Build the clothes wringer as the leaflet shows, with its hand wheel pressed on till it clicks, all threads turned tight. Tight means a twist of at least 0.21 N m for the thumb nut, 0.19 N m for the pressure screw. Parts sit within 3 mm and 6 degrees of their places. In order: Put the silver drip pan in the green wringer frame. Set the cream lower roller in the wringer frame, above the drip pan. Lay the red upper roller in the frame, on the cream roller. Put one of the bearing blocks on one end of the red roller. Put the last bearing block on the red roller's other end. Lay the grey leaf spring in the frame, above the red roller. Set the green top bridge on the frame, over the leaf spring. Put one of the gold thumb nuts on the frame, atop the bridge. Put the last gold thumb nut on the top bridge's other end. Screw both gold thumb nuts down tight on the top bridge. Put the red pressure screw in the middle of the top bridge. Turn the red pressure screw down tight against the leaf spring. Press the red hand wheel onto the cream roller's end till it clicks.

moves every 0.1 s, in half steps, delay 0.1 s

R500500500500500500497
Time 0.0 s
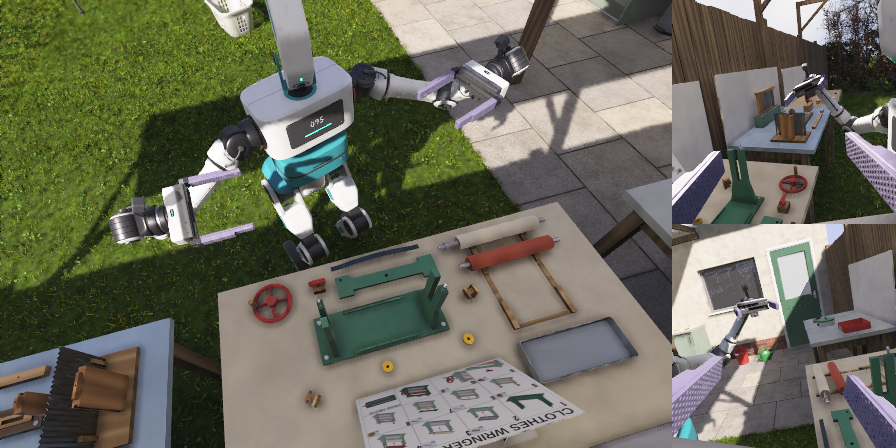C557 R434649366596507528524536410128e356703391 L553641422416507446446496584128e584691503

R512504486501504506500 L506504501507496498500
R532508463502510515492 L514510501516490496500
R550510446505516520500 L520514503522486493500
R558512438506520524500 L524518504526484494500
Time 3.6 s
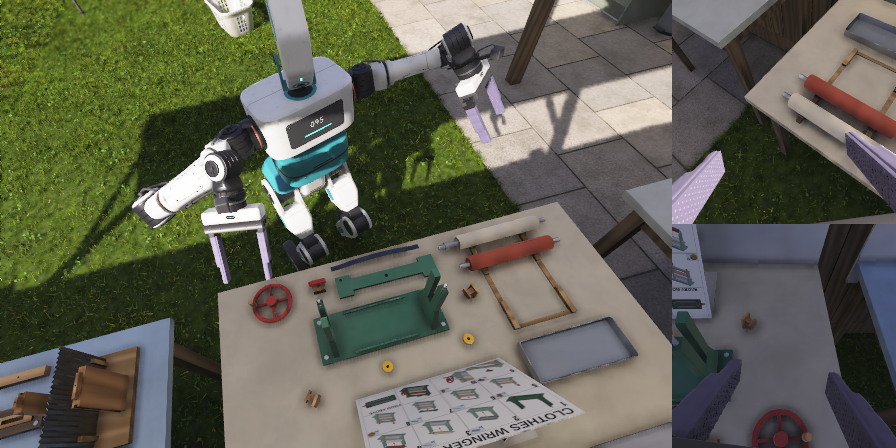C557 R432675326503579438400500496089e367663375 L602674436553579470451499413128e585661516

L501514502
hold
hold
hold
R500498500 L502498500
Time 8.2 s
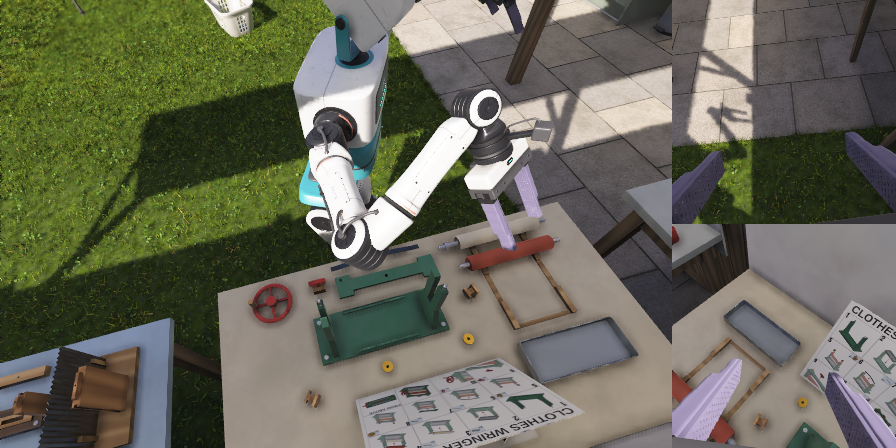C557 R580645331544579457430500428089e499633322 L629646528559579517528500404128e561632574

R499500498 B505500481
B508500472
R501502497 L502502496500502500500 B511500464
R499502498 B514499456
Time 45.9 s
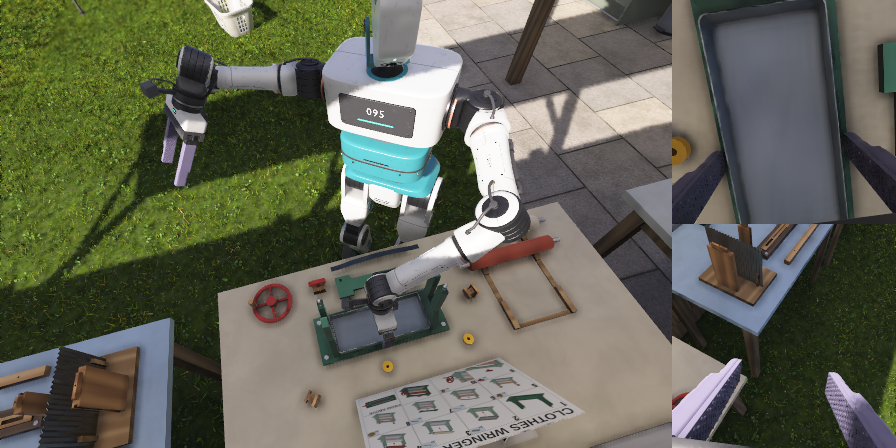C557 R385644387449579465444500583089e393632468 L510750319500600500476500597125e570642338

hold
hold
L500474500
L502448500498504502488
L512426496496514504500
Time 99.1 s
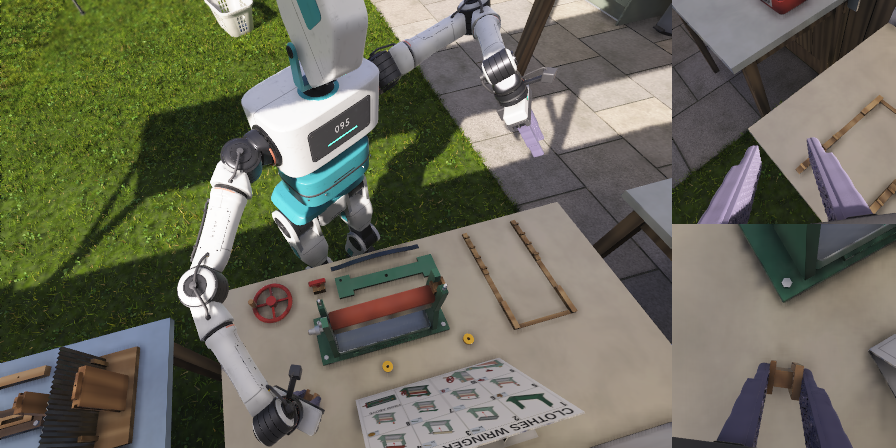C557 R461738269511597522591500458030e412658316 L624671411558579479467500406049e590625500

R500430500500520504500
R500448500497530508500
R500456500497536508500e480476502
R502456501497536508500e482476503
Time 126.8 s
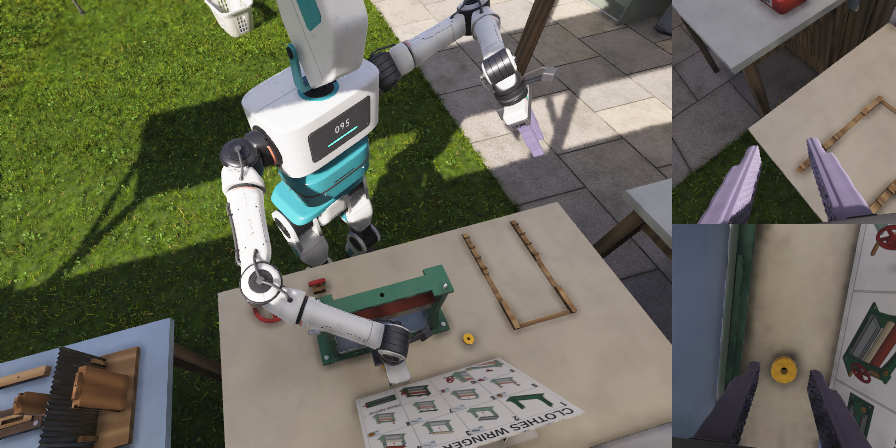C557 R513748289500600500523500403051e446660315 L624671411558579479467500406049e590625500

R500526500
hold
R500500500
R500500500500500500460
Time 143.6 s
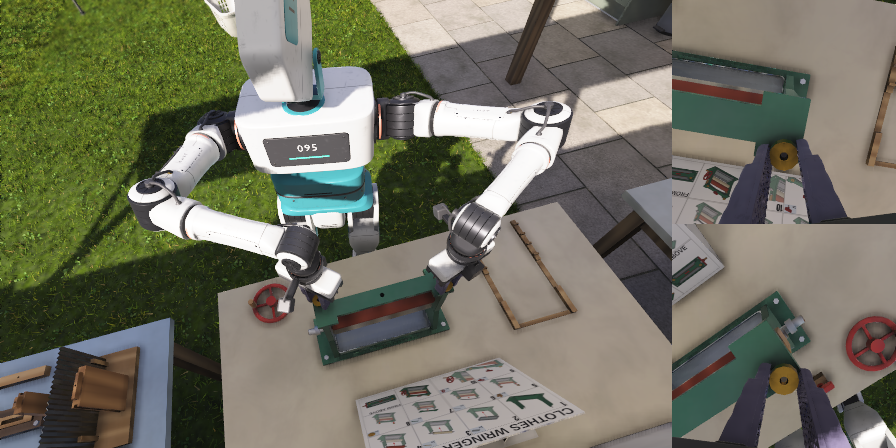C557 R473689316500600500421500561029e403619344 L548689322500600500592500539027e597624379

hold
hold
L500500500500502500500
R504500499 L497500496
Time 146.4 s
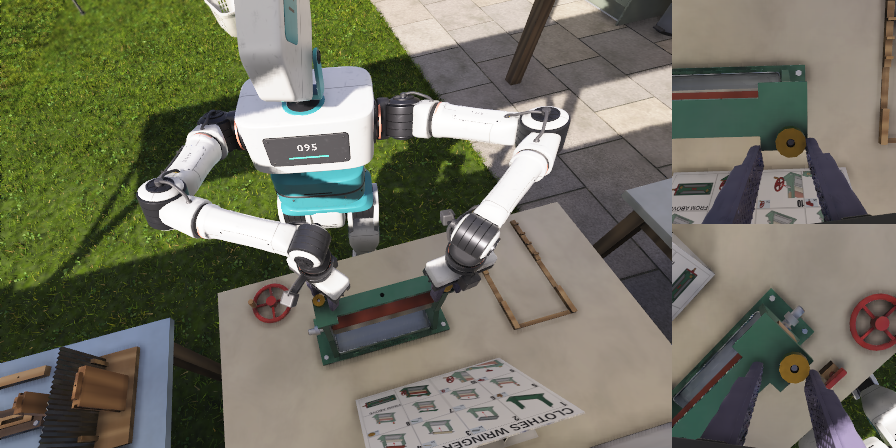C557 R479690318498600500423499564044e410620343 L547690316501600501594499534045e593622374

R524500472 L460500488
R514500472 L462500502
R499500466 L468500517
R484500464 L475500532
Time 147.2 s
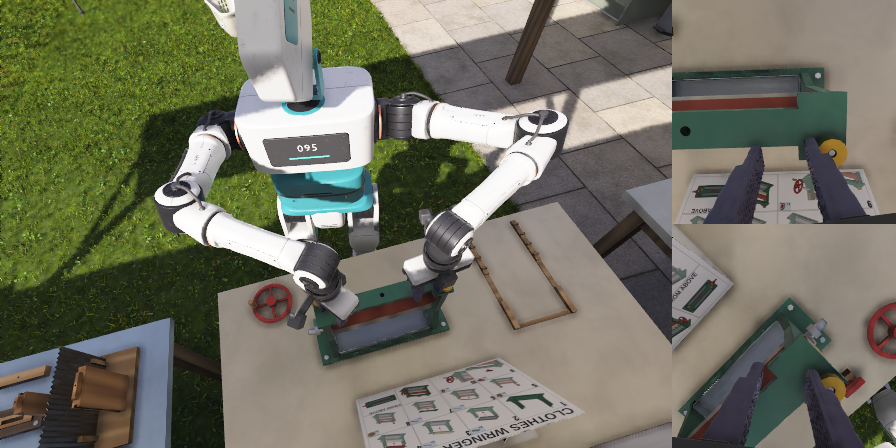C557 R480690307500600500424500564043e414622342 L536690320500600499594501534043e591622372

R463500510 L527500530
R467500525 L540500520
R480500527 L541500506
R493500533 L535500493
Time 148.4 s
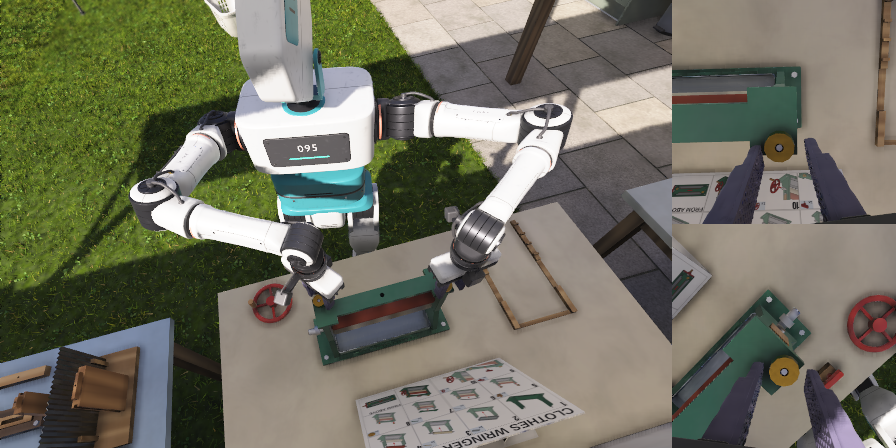C557 R472690318500600499423500564044e401620344 L551690321499600500594500535045e598625381

R493500483 L492500515
R511500494 L489500496
R516500500 L490500489
hold
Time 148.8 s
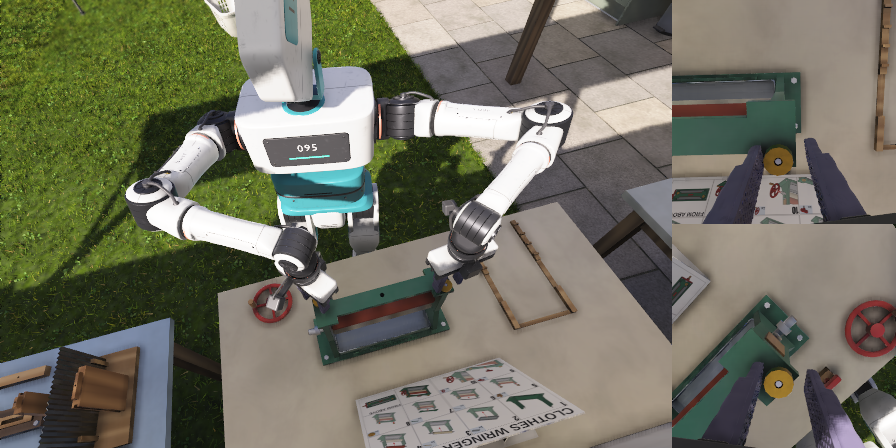C557 R472690316499600500423500564044e403620343 L549690323500600500594500534044e597625380

L500500498
hold
hold
hold
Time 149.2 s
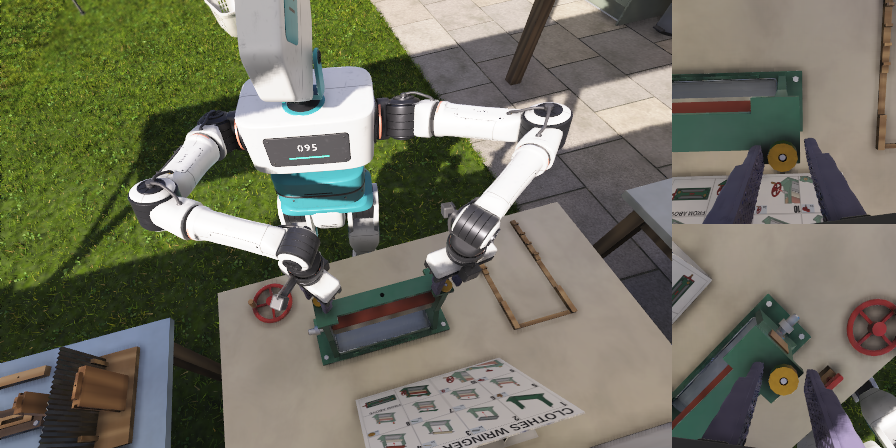C557 R472690316499600500423500564044e403620343 L548690322500600500594500535044e597625379

R500500500500494500500 L498500500500492500500
R500500500500458500500 L500500500500456500500
R500500500500418500500e500506498 L500500500500418500500
R500502500502400500500 L500500500500398500500e498490502
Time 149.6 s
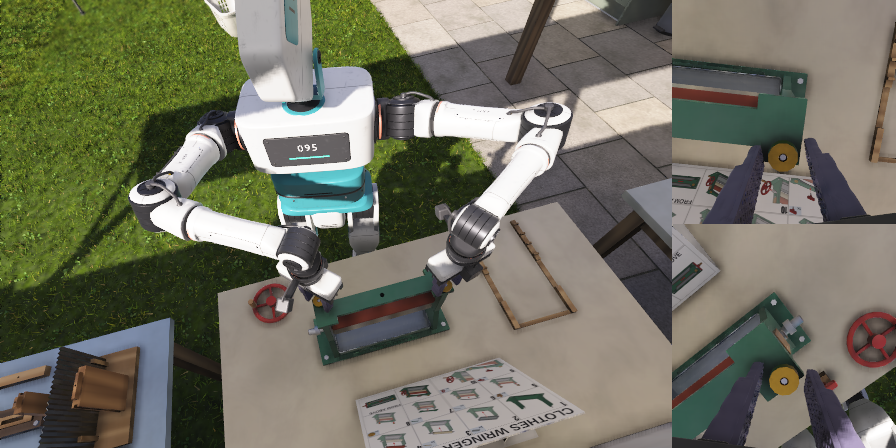C557 R473690316499600500411500546044e403621343 L548690322500600501584500555044e597625379

R500500500502396500500 L500500500500396500500
R500500500500396500500 L500500500500396500500
R500500500500398500500 L500500500500394500500
R500500502500398500500 L500500500500394498500e498488502
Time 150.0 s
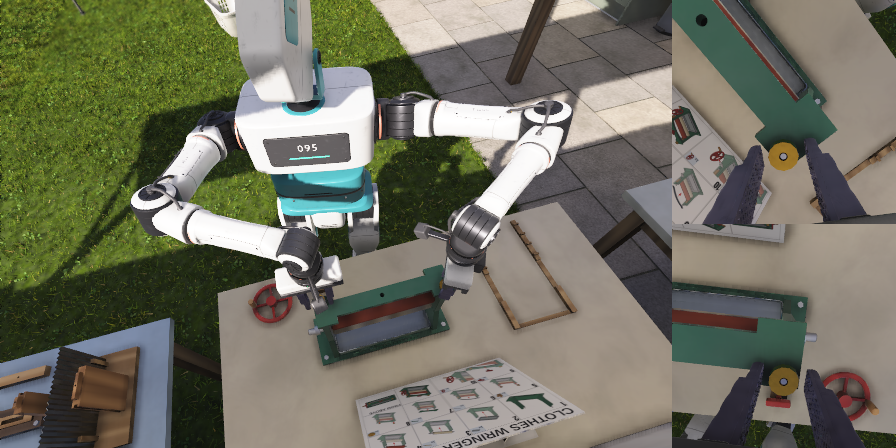C557 R473690316499600500408500462044e403624342 L548690322500600500511500599044e597623380

R500500500500396500500 L500500500500396498500
R500500500500396500500 L500500500500396500500
R500500500500398500500 L500500500500396500500
R500500500500398500500 L500500500500394500500e498490502
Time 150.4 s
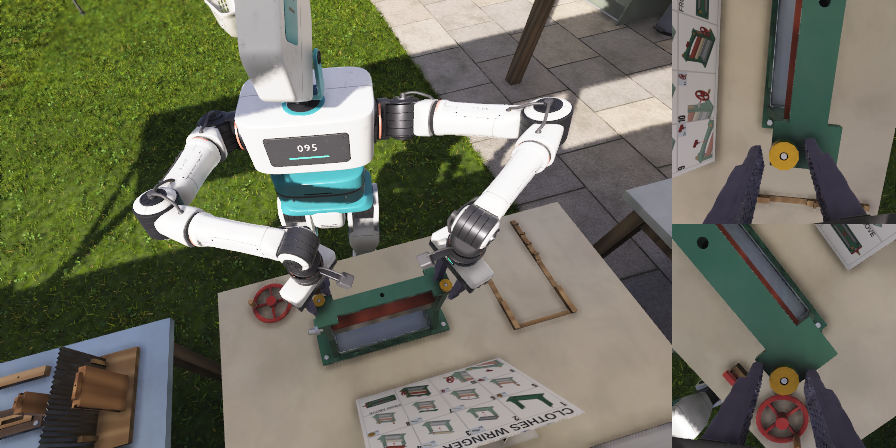C557 R472690316500600500461499408044e402626342 L548690322500600501437500578044e596622380

R500500500502396500500 L500500500498394500500
R500500500502396500500 L500500500498396500500
R500500500500396500500 L500500500500396500500
R500500500500396500500 L500500500500396500500e496488501
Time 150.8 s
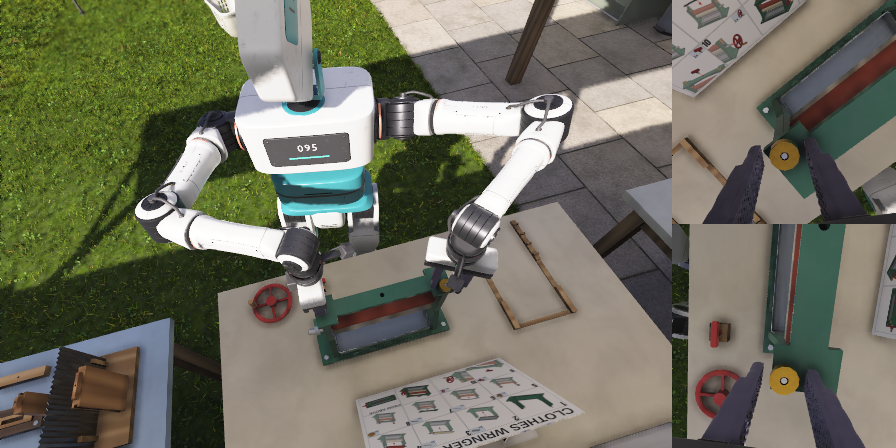C557 R473690316500600500537500407044e402629341 L548690322500600500401500510044e596620380

R500500500500398500500 L500500500500396498500
R500500500500398500500 L500500500500394500500
R500500500500396502500 L500500500500394500500
R500500500500396502500 L500500500500396500500e496488501
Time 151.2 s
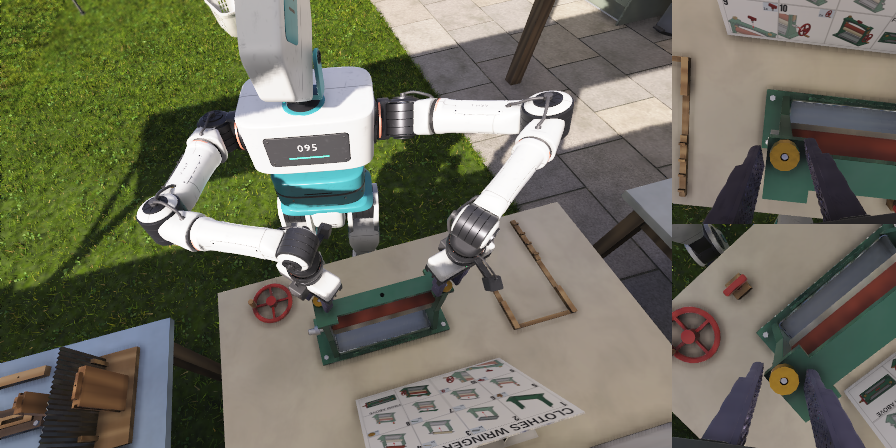C557 R472690316499600500592500460044e402630341 L548690322500600500423500436044e596619380

R500500500500396500500 L500500500500396500500
R500500500500398500500 L500500500500394500500
R500500500500404500500 L500500500500402500500
R502500500500440500500 L500500500500440500500
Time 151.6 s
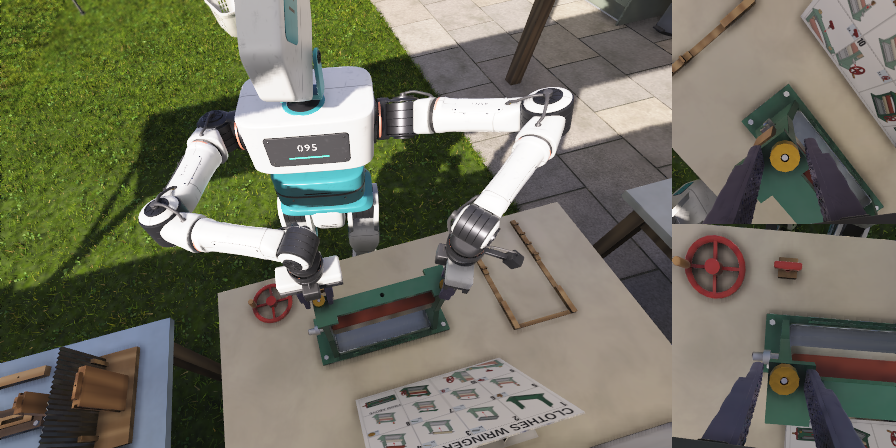C557 R473690316500600500597500525044e402632341 L548690322500600500481500402044e595617381

R500500500500478500500 L500500500500478500500
hold
R500500500500502500460 L500500500500500500460
R500500500500502500460 L500500500500502500460
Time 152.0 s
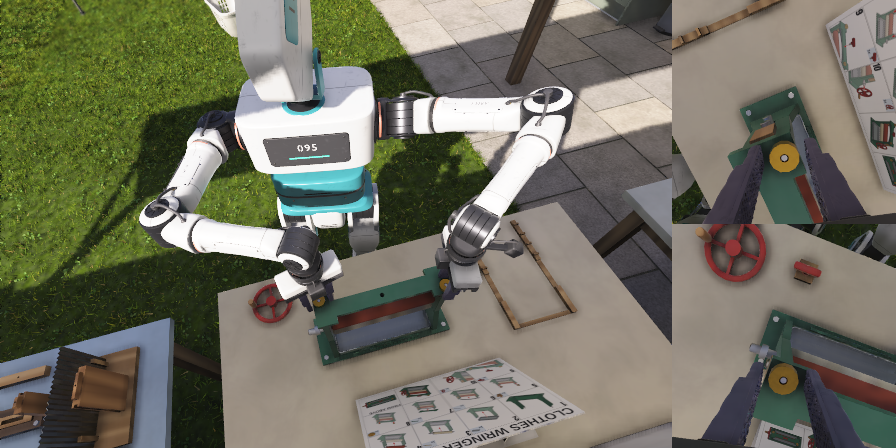C557 R473690316500600500591500542044e402632341 L548690322500600500499500400044e595617381

R500500500500500500460 L500500500500502500460
hold
R500500500500500502462
R500500500 L500500502500500500490
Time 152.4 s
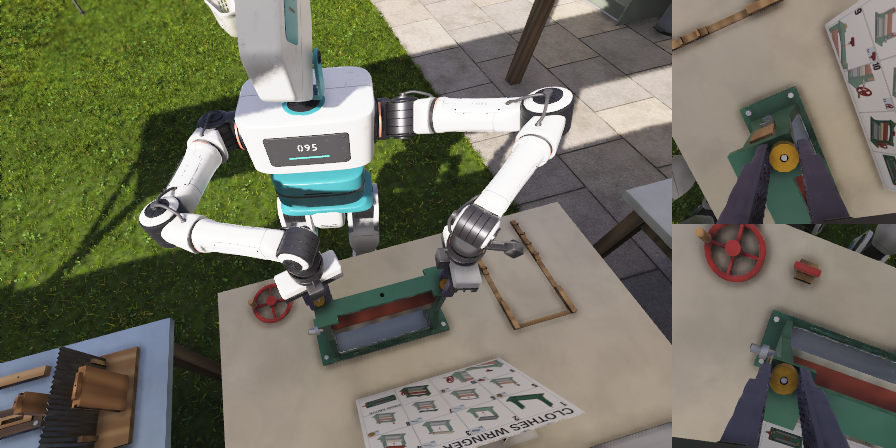C557 R473690316499600500591501542027e403632341 L548690322500600500498500400029e595617381

R500500500500508500500 L500500502500508500490
R500500500500546500500 L500500502502546500490
R500500500500588500500e500488502 L500500502502588500500
R500500500500608500500 L500500502500606500500
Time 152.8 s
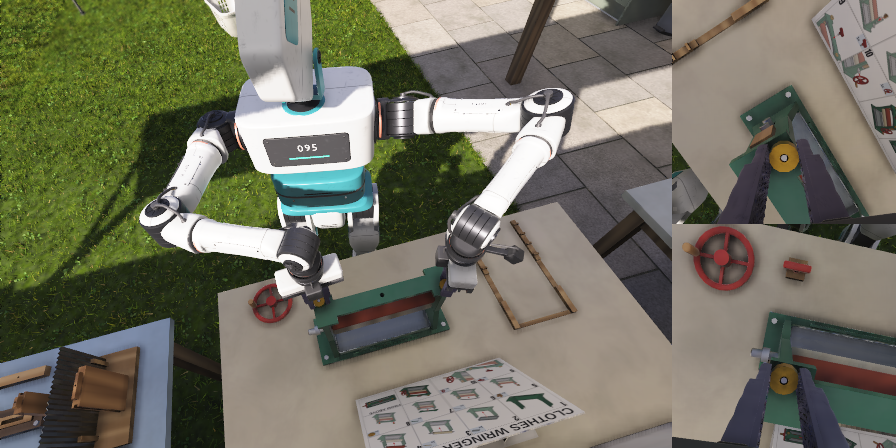C557 R473690316499600500600501510027e403631341 L548690322500600500465500406028e595618380

R500500500500610500500 L500500502500610500500
R500500500498610500500 L500500502502610500500e499504496
R500500500498604500500 L500500502500604500500
R500500500500564500500 L500500502500566500500
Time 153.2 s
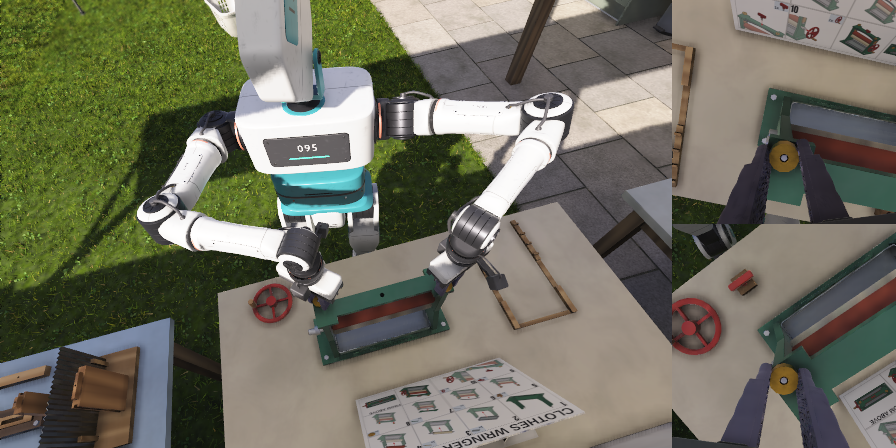C557 R472690316499600500581501442027e403629341 L548690322500600500412500452028e596619380

R500500500500522500500
R500500500498504500500
hold
hold
R500500500500514500500 L501500504502514500500
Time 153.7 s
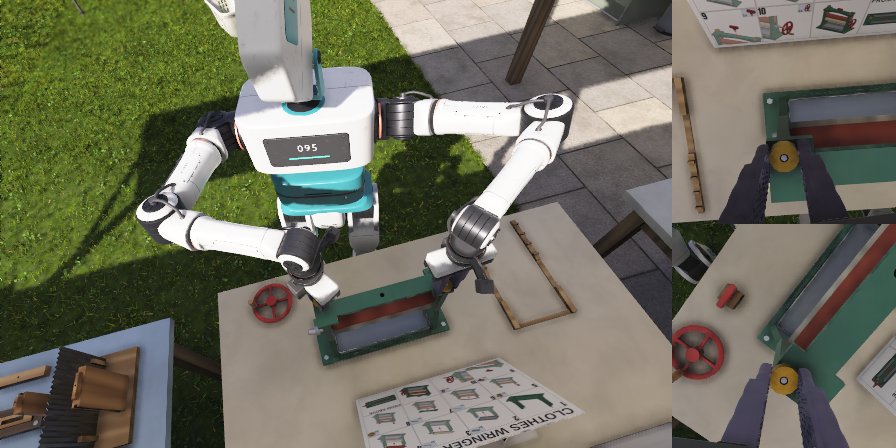C557 R472690316499600500569501427027e403629341 L548690322500600500405500470028e596620380

R500500500500530500500 L501500504502530500500
R500500500498534500500 L503500504502534500500
R500500500498534500500 L503500504502534500500
R500500500498536500500 L503500504502534500500
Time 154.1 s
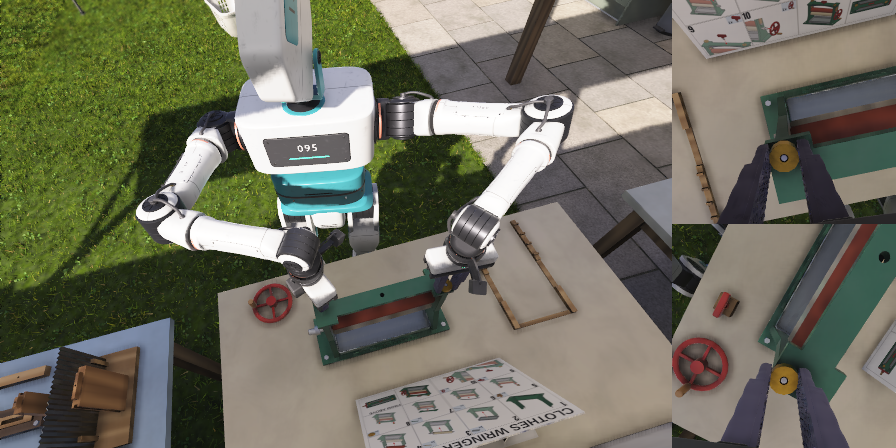C557 R472690316499600500553501415027e402629341 L548690322500600500400500490028e596621380

R500500500498536500500 L503500504502534500500
R500500500498534500500 L503500504502536500500e498494500
R500500500498534500500 L503500504502536500500
R500500500498534500500 L503500504500534500500
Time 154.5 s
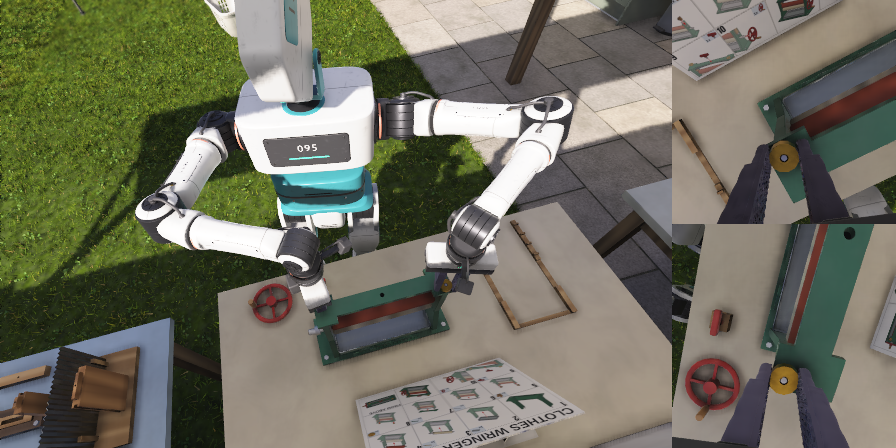C557 R472690316500600500531501405027e402628341 L548690322500600500401500514028e596621380

R500500500498534500500 L503500504500534500500
R500500500498534500500 L503500504502534500500
R500500500498536500500 L503500504502534498500
R502500500498536500500 L503500504502534498500
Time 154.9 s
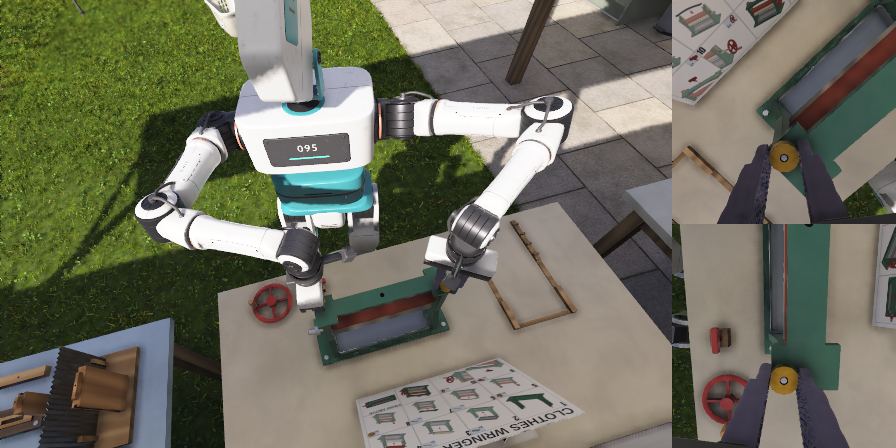C557 R472690316500600501502501400027e402628342 L548690322500600500409500542028e596621380

R502500500498534500500 L503500504502534500500
R502500500498534500500 L503500504502534500500
R500500500498534500500 L503500504502536498500
R500500500498534500500 L503500504502536498500
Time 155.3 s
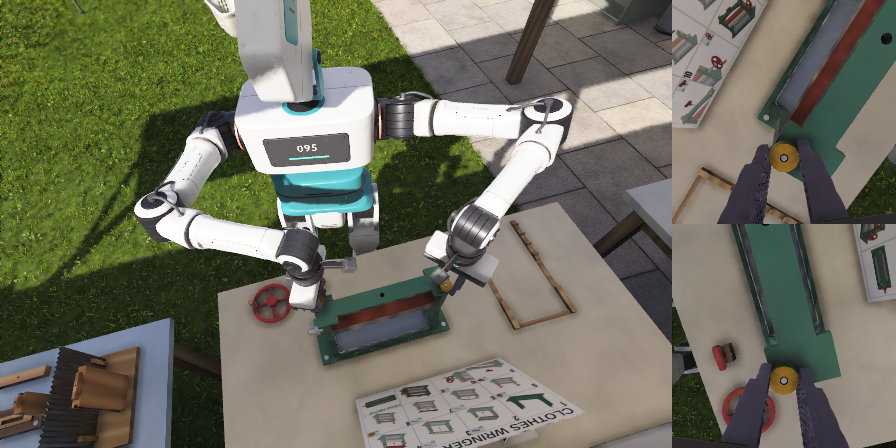C557 R472690316500600501476501403027e402627342 L548690322500600500424500564028e596622380

R500500500498534500500 L503500504502534500500
R502500500498534500500 L503500504500534500500
R502500500498534500500 L504500501500534500500e498496500
R500500500498534500500e502488502 L504500501502534500500
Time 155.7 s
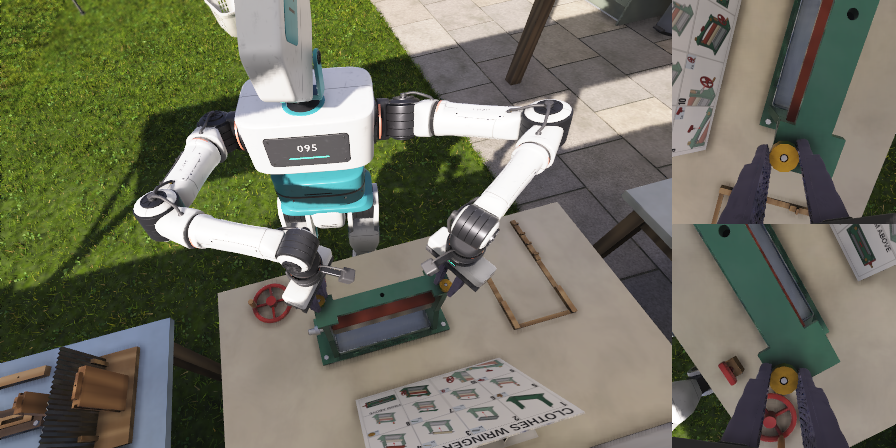C557 R472690316500600501451501413027e402627342 L548690322500600500443500582028e597623380

R500500500498536502500 L504500501502534498500
R500500500498536502500 L504500501502534498500
R500500500498534500500 L504500501502534498500
R500500500498534500500 L504500501500534500500
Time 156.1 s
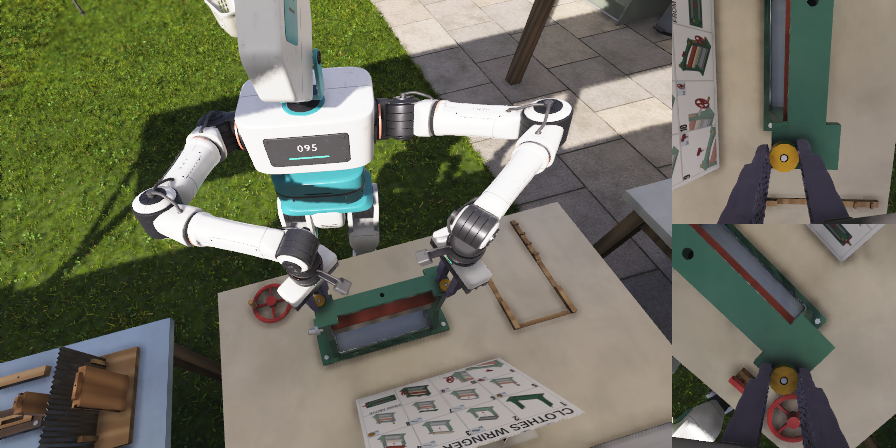C557 R472690316500600501430500429027e402625342 L548690322500600500467500594028e596623380

R500500500498534502500 L504500501500534500500
R500500500498534502500 L504500501500534498500
R500500498498534502500 L504500501500536498500
R500500498498534502500 L504500501500536498500
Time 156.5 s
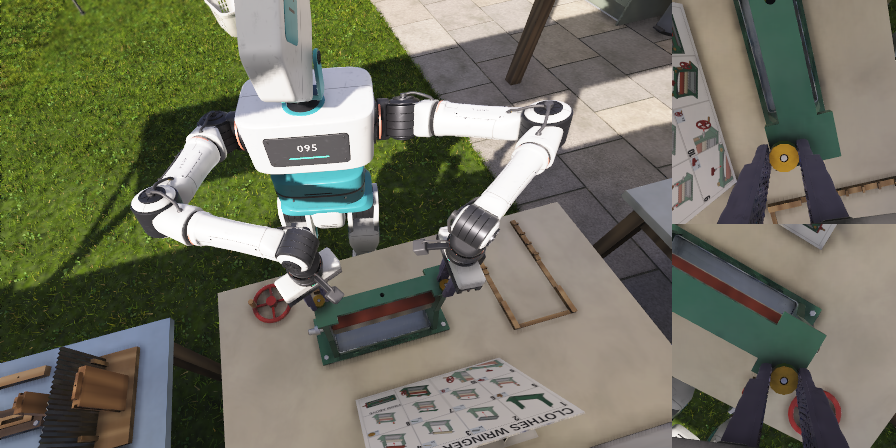C557 R472690316500600500416500446027e402624342 L548690322500600500489500599028e597623380

R500500498498536502500 L504500501500534498500
R500500498498536502500 L504500501500534500500
R500500498498534502500 L504500501500534500500
R500500498498534502500 L504500501500534498500e498494500
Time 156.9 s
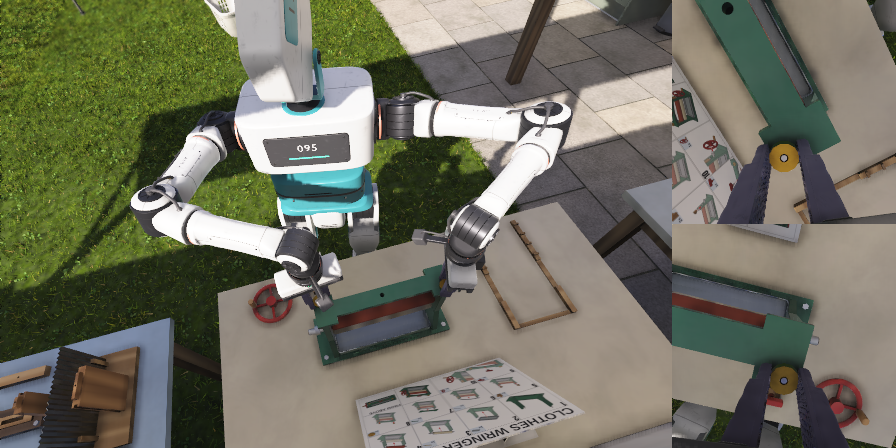C557 R472690316500600500404500474027e402623343 L548690322499600500519500598028e597624379

R500500498498534502500 L504500501500534498500
R500500498498534502500 L504500501500534498500
R500500498498534502500 L504500501500532500500
R500500498498526502500 L504500501500524500500
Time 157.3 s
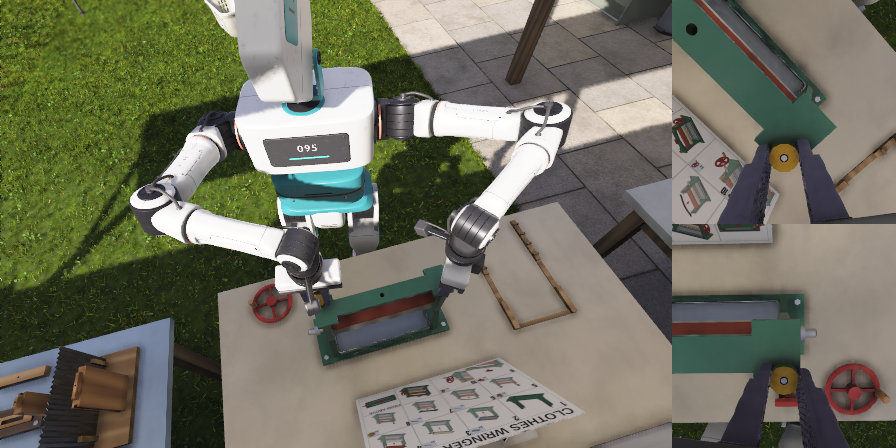C557 R473690316500600500400500496027e402623343 L548691322500600500541500591028e597624380

R500500498498516502500 L504500499500516500500
R500500498498512502500 L504500499500514498500
R500500498498512502500 L504500499500512498500
R500500498500512502500 L504500499500512498500
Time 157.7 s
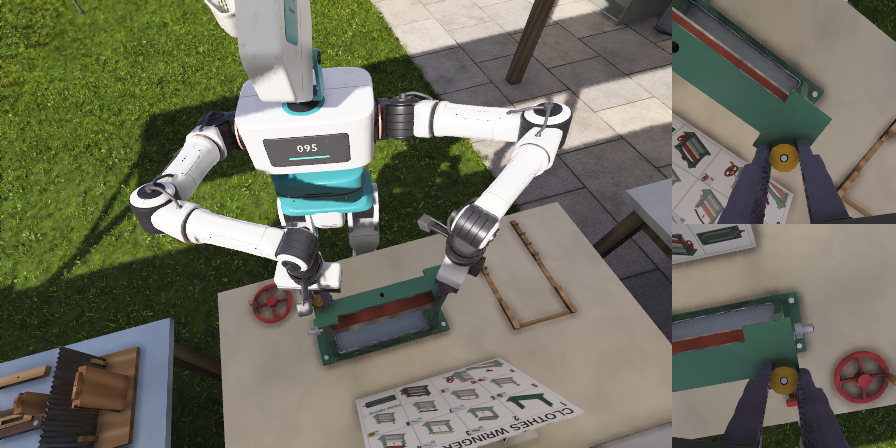C557 R473690316500600500401500513027e402622343 L548691322500600500555500584028e597624379

R500500498500510502500 L504500499500514500500
R500500498498510502500 L504500499500514500500
R500500498498512502500 L504500499500512498500
R500500500500496500500 L500500500500496500500
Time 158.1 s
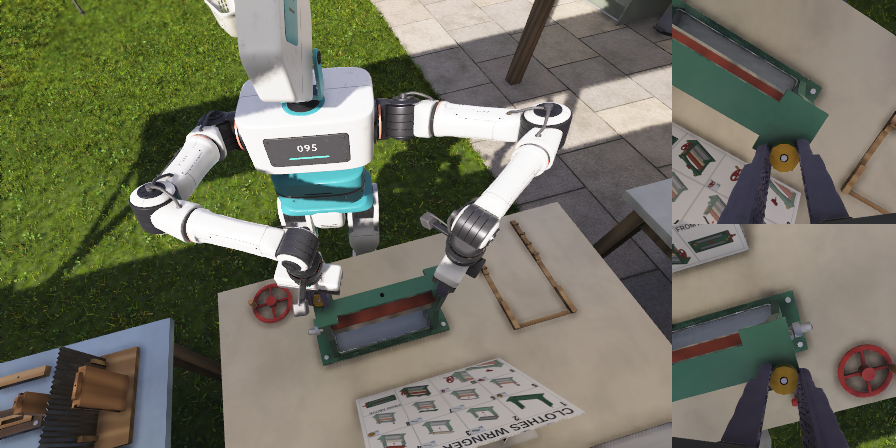C557 R473690316500600500402500521027e402622343 L548691322500600500562500578028e597625379

hold
hold
hold
hold
R500500500500514500500
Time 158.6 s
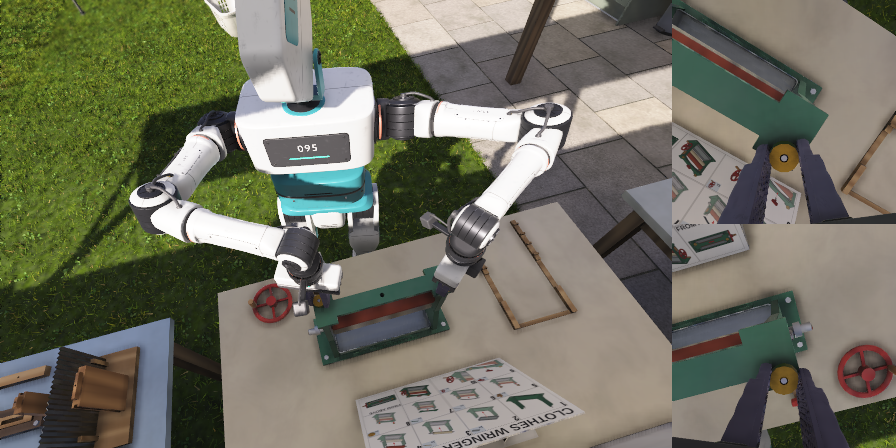C557 R473690316500600500402500518027e402622343 L548691322499600500561500580028e597625379

R500500500500530500500
R500500500500536500500
R500500500500536500500
R500500500500536500500
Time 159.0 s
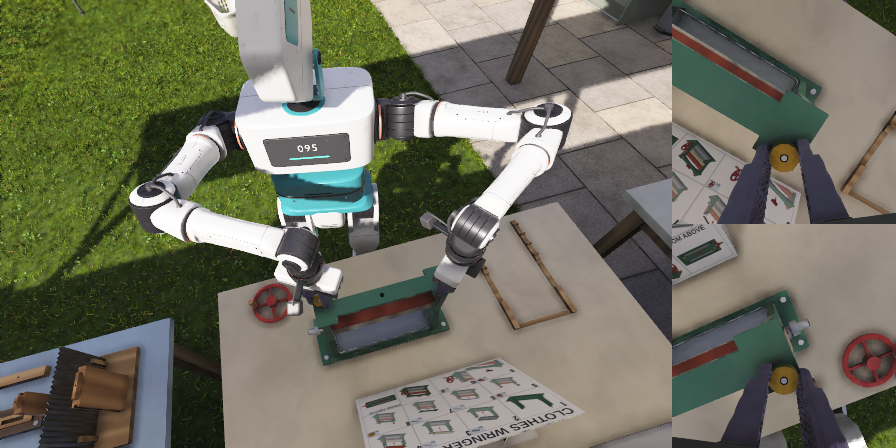C557 R473690316500600500407500537027e402621343 L548691322500600500560500580028e597625379

R500500500500536500500
R500500500500488500500 L500500500500500500500
hold
hold
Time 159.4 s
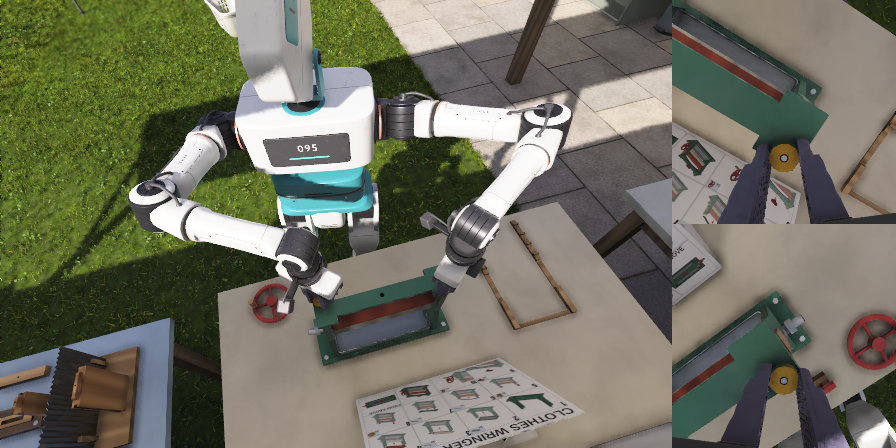C557 R473690316500600500411500546027e402621343 L548691322500600500560500580028e597625379

hold
hold
R500500500500504500500 L500500500500506500500
R500500500500508500500 L500500500500510500500
R500500500500508500500 L500500500500510500500
